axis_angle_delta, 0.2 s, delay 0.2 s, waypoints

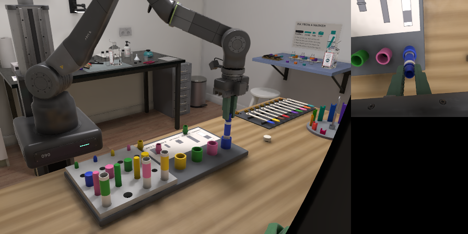R 497 432 136, 0 0 -100, -6 100 0, 16. Camera 1061 -174 464, -75 53 -39, 57 82 1

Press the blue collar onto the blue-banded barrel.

position: -0.1 0.0 -1.3; rotation: -0.35 0.08 -0.93 0.5; gripper: 0.8
